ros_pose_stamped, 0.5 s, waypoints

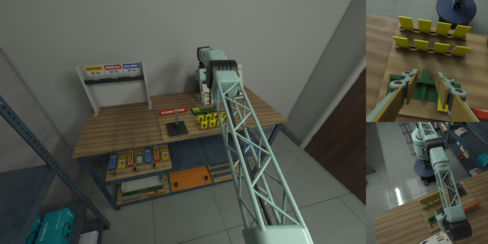R 979 -218 114, -39 -3 -92, -5 100 -1, 44. Base. Camera 64 190 710, 76 -18 -63, -23 -97 0
pose: {position: {x: 0.9792, y: -0.2184, z: 0.1141}, orientation: {x: 0.024, y: -0.979, z: 0.011, w: 0.202}}
gripper: {position: 0.0438}
base: {forward: 0.0000, left: 0.0000, turn_left: 0.000}

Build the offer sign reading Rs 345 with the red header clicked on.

pose: {position: {x: 0.9531, y: -0.2224, z: 0.0400}, orientation: {x: 0.017, y: -0.982, z: 0.002, w: 0.190}}
base: {forward: 0.0001, left: -0.0001, turn_left: 0.000}
